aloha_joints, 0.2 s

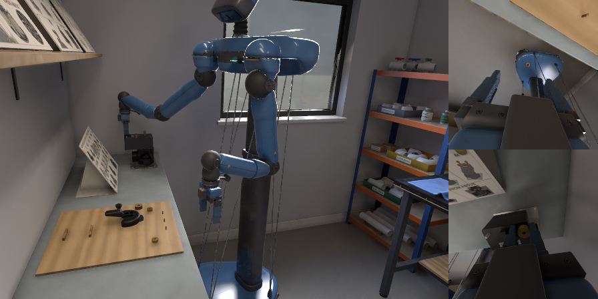R joints 63 46 61 0 -107 -48, 355 -751 1062, 0 0 -100, -25 -97 0, 27. L joints 5 -20 131 0 -111 -5, 300 234 954, 0 0 -100, 0 -100 0, 94. Torso joints 789. Base. Camera 818 1114 1541, -52 -80 -30, -84 54 4
[0.082, -0.353, 2.285, -0.001, -1.930, -0.079, 1.00, 1.096, 0.805, 1.062, -0.001, -1.867, -0.846, 0.29, 0.789, 0.000, 0.000, 0.000]

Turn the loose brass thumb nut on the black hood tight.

[0.082, -0.354, 2.287, -0.001, -1.930, -0.079, 1.00, 1.114, 0.774, 1.116, 0.000, -1.890, -0.865, 0.29, 0.789, 0.000, 0.000, 0.000]
